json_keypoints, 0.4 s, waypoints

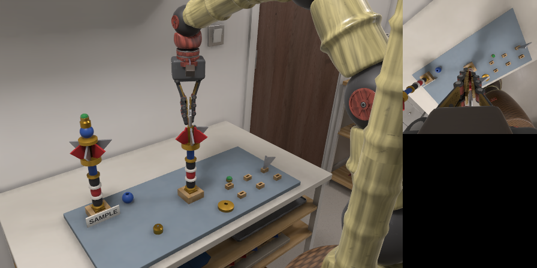R 638 12 1055, 1 -1 -100, -43 -90 0, 4. Base. Camera -172 520 1471, 74 -51 -44, -56 -83 1
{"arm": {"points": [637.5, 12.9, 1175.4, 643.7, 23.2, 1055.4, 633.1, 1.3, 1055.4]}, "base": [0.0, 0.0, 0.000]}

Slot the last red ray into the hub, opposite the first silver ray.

{"arm": {"points": [630.6, 17.0, 1170.6, 635.2, 25.5, 1050.6, 626.5, 7.5, 1050.6]}, "base": [-0.1, 0.1, 0.000]}
